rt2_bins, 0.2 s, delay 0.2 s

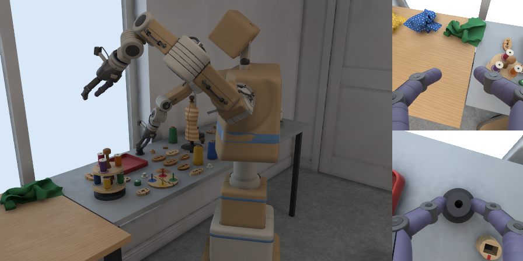R 595 -383 35, 51 -13 -85, -25 -97 0, 25, tips 0 -20 147, 0 22 147. L 488 322 480, 69 -18 -71, -26 -97 0, 37, tips 0 27 146, 0 -27 146. Base. Camera -68 1397 721, 19 -94 -30, -98 -20 0

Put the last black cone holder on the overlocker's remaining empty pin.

0 128 128 137 128 128 129 243 128 131 126 128 124 124 128 128 128 128 128 128 179 128 128 128 128 128 128 128 128 128
